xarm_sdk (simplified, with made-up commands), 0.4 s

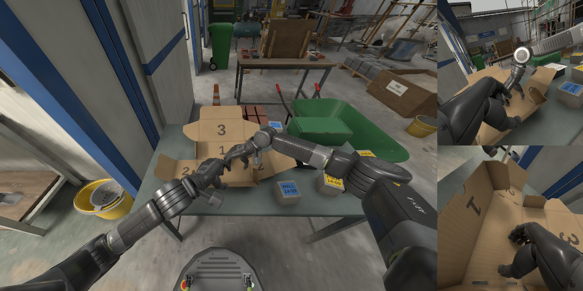R 500 -87 20, -2 -8 -100, 27 96 -8, 62, tips 15 8 124, 21 86 125, 4 85 125, -12 86 121, -28 88 109. L 362 -29 152, 21 -51 -84, -90 22 -36, 29, tips 15 -15 125, 15 -74 125, 6 -43 75, -10 -40 66, -21 -39 60. Base. Head 0 45. Camera 91 0 600, 68 0 -73, 0 -100 0
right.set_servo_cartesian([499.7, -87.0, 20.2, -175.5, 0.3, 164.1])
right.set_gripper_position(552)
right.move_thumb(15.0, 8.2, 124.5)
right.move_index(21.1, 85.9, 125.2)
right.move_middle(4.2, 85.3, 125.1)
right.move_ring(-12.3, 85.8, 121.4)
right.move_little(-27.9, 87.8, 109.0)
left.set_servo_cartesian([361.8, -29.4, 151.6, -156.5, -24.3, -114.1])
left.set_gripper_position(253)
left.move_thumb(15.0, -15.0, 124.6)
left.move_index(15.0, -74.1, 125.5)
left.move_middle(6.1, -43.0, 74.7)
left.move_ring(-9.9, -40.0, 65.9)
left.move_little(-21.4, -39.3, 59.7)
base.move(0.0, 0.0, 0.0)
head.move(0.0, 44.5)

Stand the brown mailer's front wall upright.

right.set_servo_cartesian([495.9, -92.3, 6.8, -173.0, -0.1, 164.4])
right.set_gripper_position(542)
right.move_thumb(15.1, 7.6, 124.5)
right.move_index(21.0, 76.0, 125.3)
right.move_middle(4.1, 93.0, 126.1)
right.move_ring(-12.3, 86.0, 121.4)
right.move_little(-27.8, 88.0, 108.6)
left.set_servo_cartesian([374.2, 2.7, 150.9, -158.6, -14.3, -128.3])
left.set_gripper_position(86)
left.move_thumb(15.0, -27.5, 124.6)
left.move_index(15.6, -61.2, 124.6)
left.move_middle(6.0, -43.1, 74.7)
left.move_ring(-9.9, -40.4, 66.6)
left.move_little(-21.2, -39.4, 59.6)
